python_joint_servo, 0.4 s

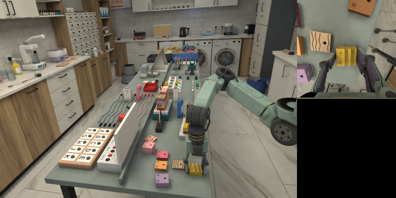R joints 21 110 -84 126 -70 83 155, 495 268 25, 0 0 -100, -77 -63 0, 57. Torso joints 618. Base. Camera 172 870 631, 63 -67 -39, -75 -66 -6
arm.servo_j([0.365, 1.923, -1.470, 2.195, -1.227, 1.445, 2.709])
arm.gripper.move(0.057)
torso.move(0.618)
base.move(0.000, 0.000, 0.000)

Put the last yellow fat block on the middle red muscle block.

arm.servo_j([0.366, 1.922, -1.471, 2.195, -1.228, 1.444, 2.709])
arm.gripper.move(0.017)
